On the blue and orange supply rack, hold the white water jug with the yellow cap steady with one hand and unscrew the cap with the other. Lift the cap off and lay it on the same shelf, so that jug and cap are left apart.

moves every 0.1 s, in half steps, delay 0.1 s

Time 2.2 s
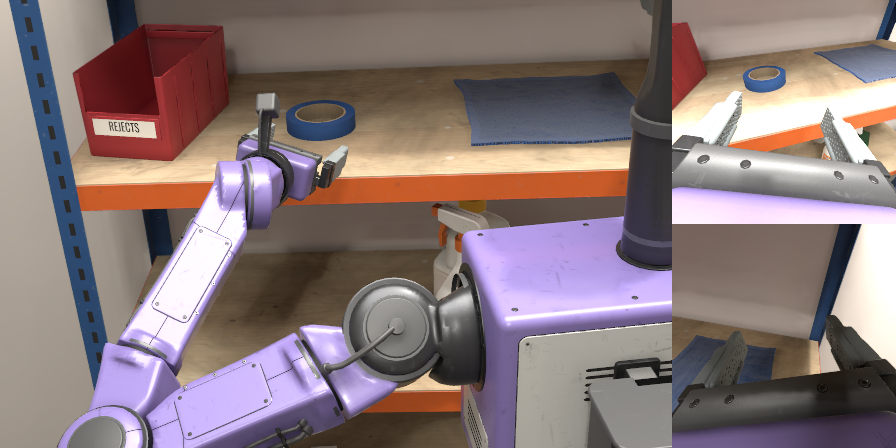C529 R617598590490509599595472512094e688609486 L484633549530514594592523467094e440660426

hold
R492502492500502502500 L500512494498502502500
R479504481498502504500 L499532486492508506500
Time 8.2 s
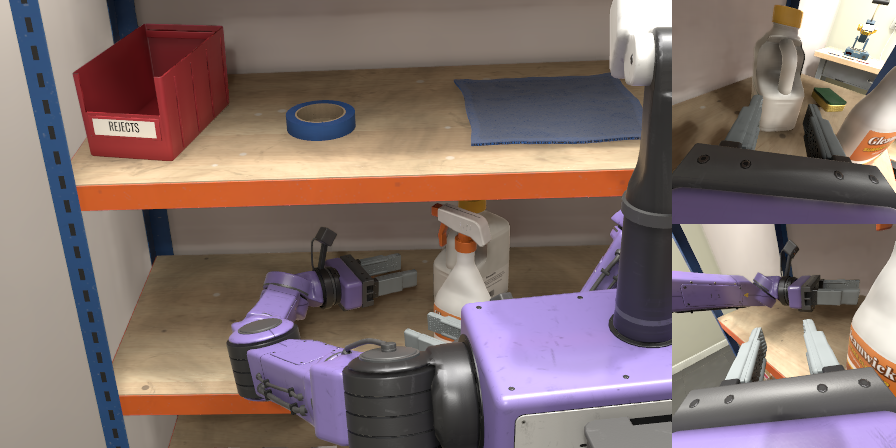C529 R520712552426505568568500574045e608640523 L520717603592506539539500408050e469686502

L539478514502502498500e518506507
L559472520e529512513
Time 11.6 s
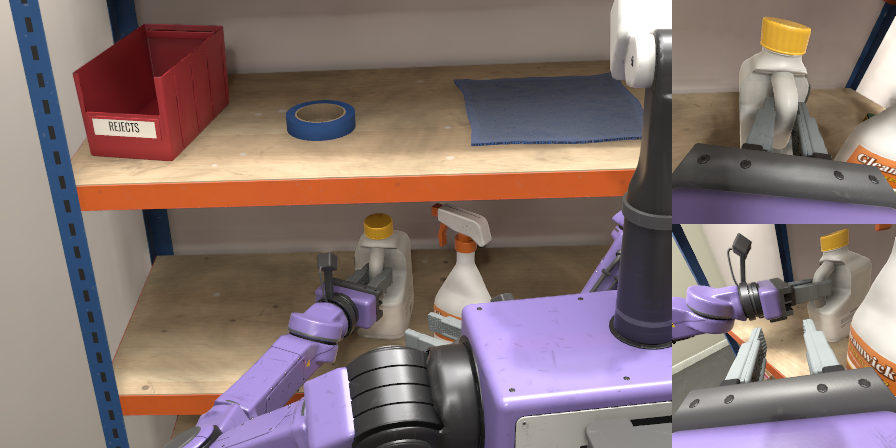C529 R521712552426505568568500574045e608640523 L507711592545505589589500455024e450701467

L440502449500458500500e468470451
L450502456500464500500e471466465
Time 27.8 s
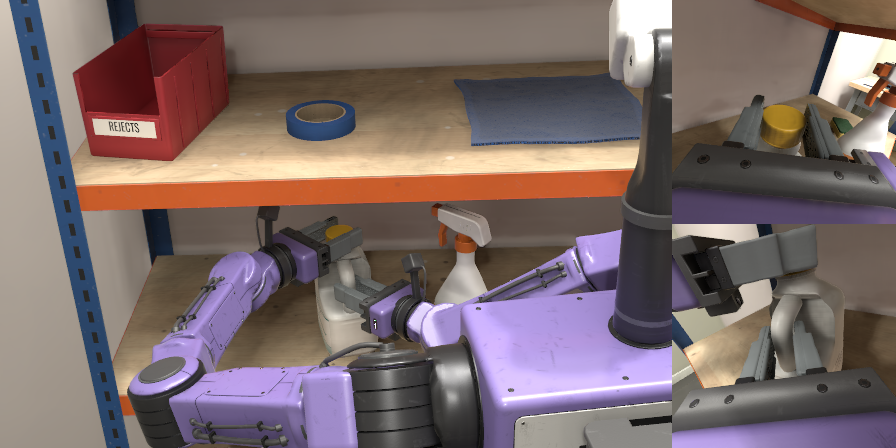C529 R493711583432505573573501568025e600665522 L496692595570500571571499430047e444681476

L494500504502420502500
L492502502500422502500e539608468
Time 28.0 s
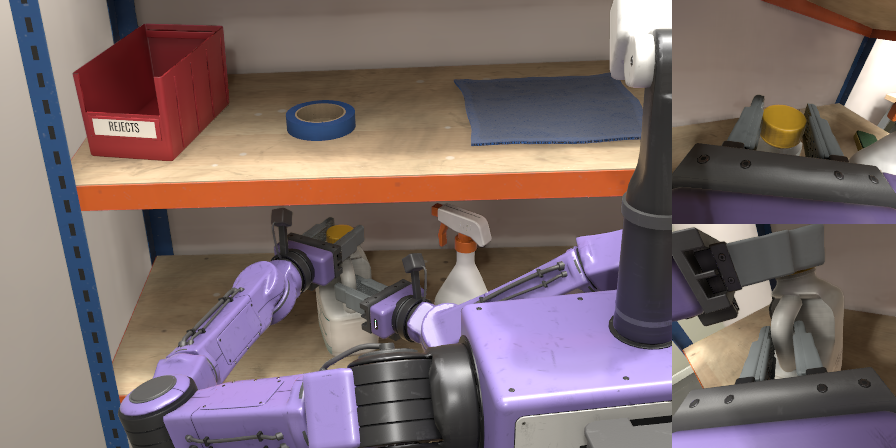C529 R493711583432505574574501568025e600665522 L495692596551500586586499449047e442684470

L490502500500428502500e549602486
L488500498502438500500e544572502
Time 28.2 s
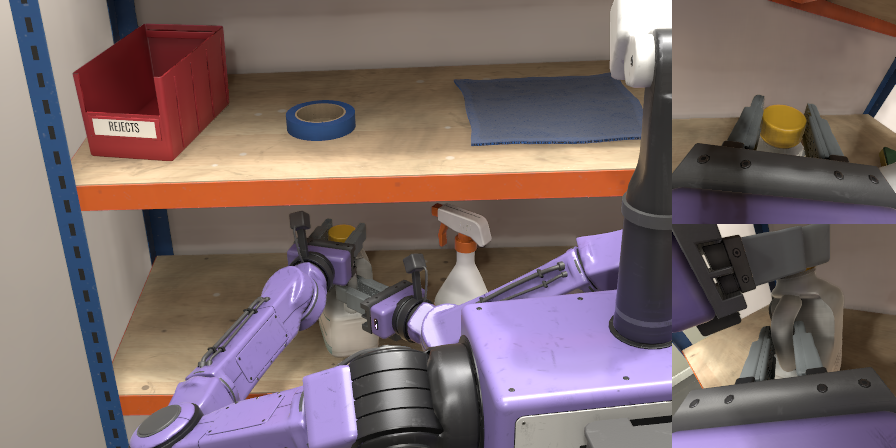C529 R494711583433505574574502567025e600665522 L495692597531500595595500469047e445692467

R492498500 L490500496502450500500e530540511
L492500494502464500517e517516515
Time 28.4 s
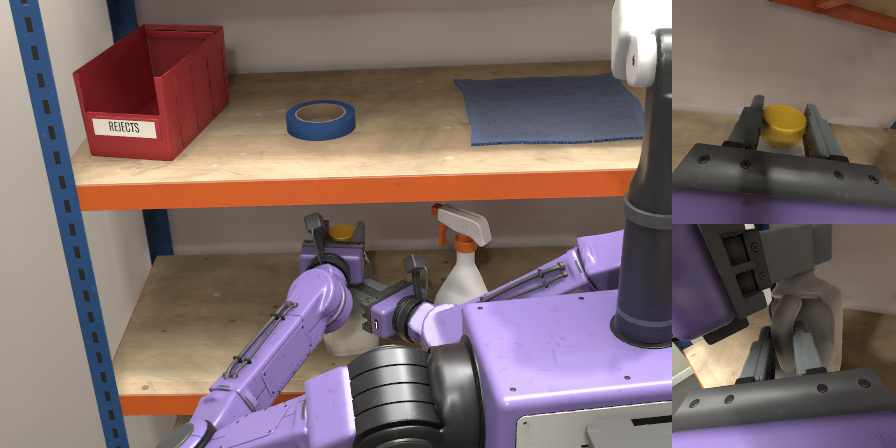C529 R494711583433505574574502567025e600665522 L494692597513500599599500487047e449699467

L496500494502478500500e508506510
hold
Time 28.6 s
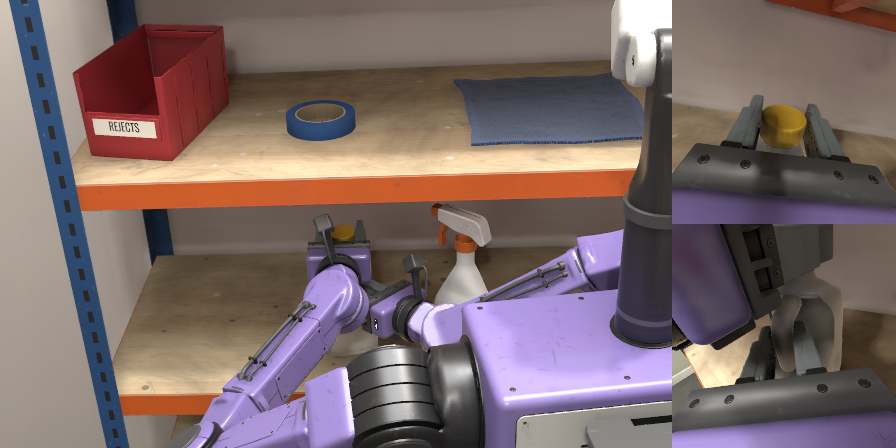C529 R493711583432506573573501568025e600665522 L493692596503500600600500497063e451701468

hold
L500498500500502500500
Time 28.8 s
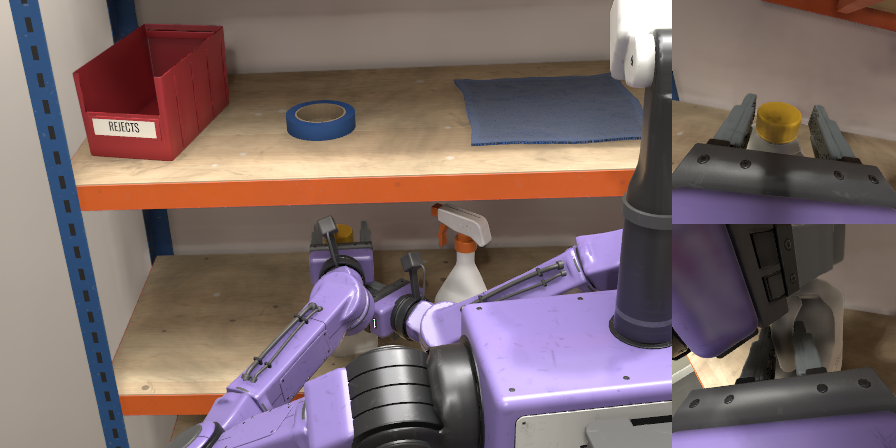C529 R493711583432506573573501568025e600665522 L493692596500500600600500500064e451701469

L502498500500516500500e480472495
L504498500500534500500e462448488
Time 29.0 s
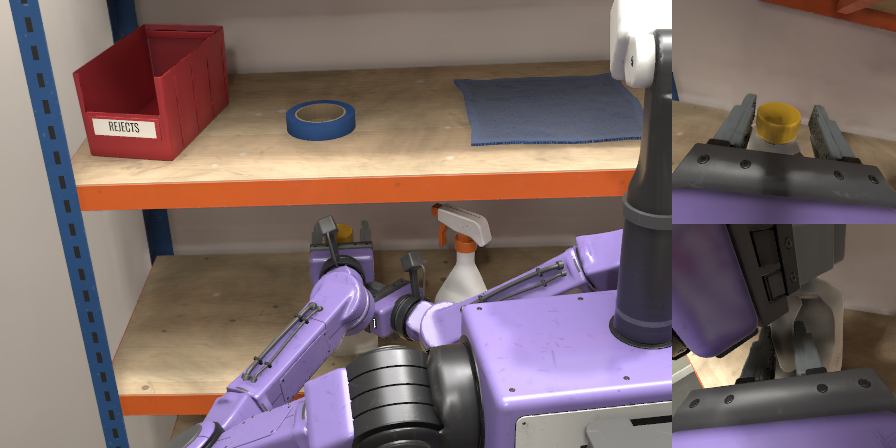C529 R493711583432506573573501568025e599665522 L493692596501500600600500499064e451701469

L508500498500560502500
R498500498 L510500496500580500500
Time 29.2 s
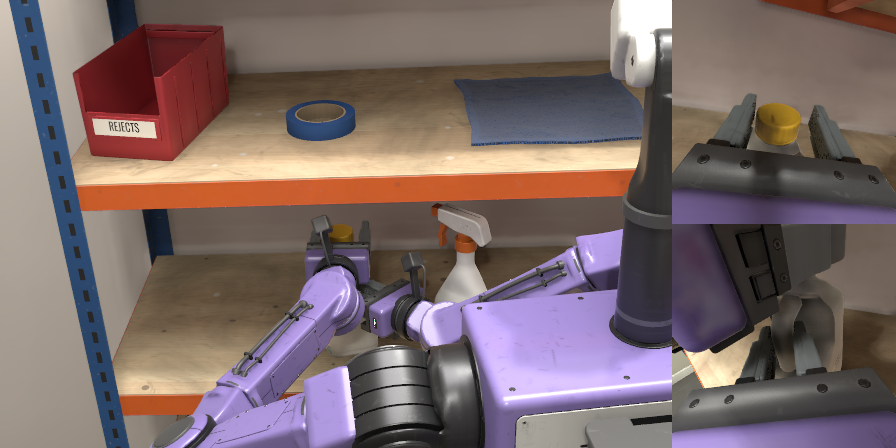C529 R493711583432506573573501568025e600665522 L494692596511499599599500489064e448698468

L512500495500594500500
L510500490500600500500
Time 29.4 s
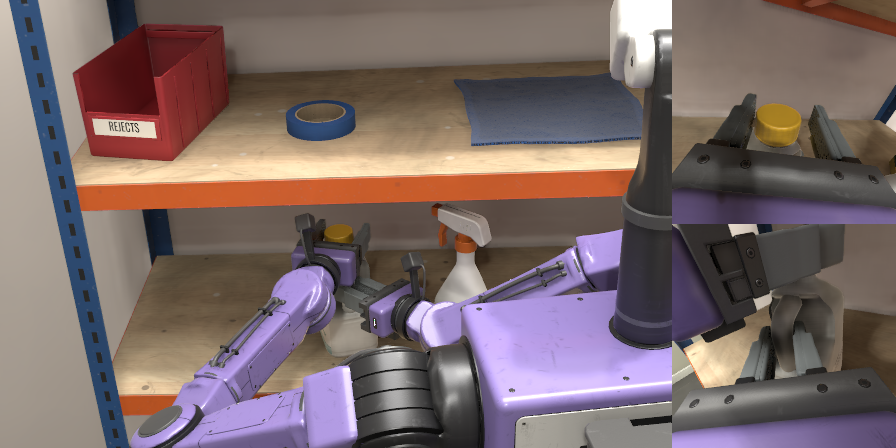C529 R493711583432506573573501568025e600665522 L495692596535499594594500465064e445692467

L508500488500600500500e509450570
L507500486500598500500e530454597
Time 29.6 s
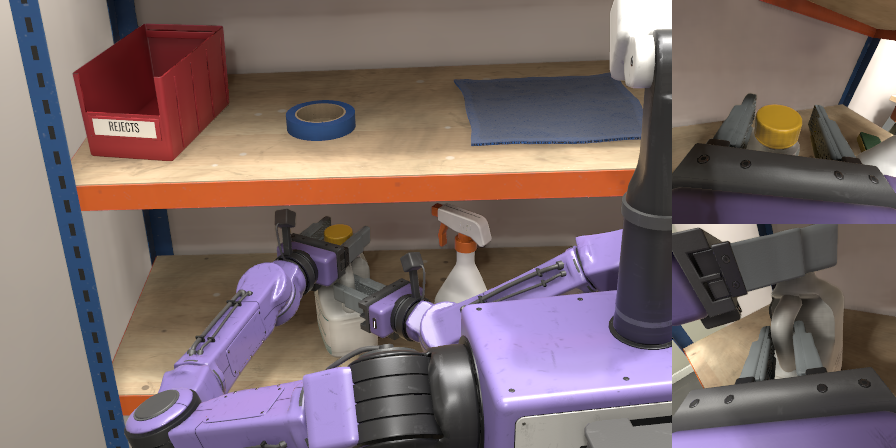C529 R493711583432506573573501568025e599665522 L496692596560499580580500440064e444688469

L505496486500590500500e551466612
L504494488500578502500e569478617
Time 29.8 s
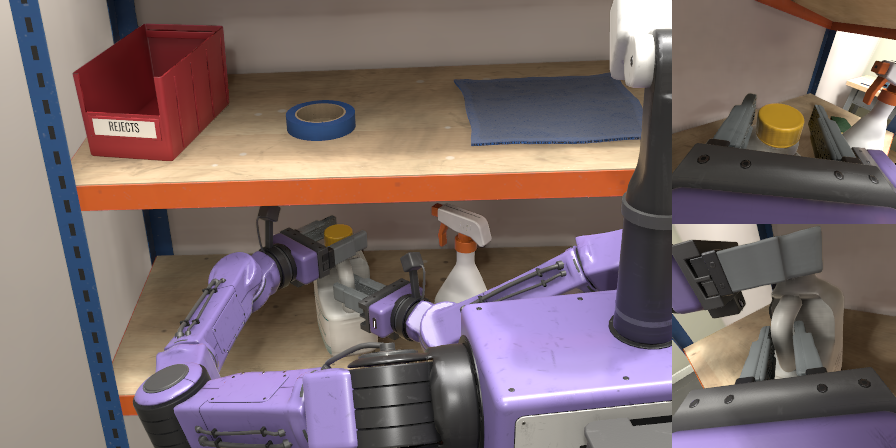C529 R493711583432506573573501568025e600665522 L496692595580499560560500420064e445684476

L504498490500562502500
L504500492500546502460
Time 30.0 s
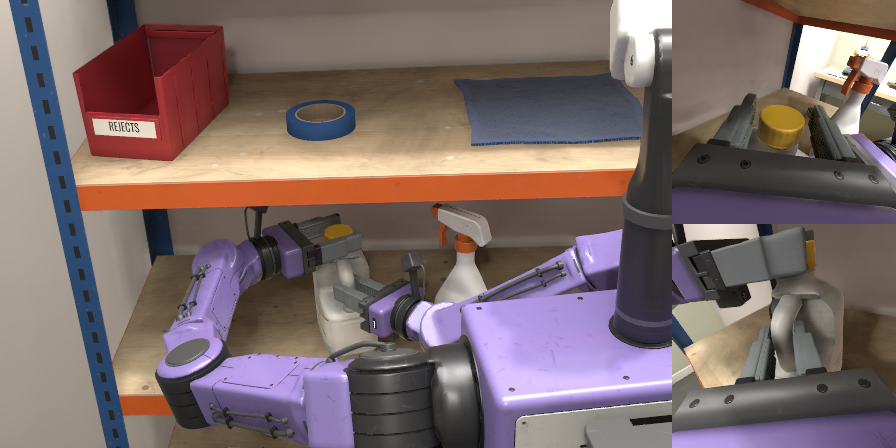C529 R493711583432506573573501568025e599665522 L496692594591499541541500409064e451682486

L504500494500528502460
L504500494500514502460
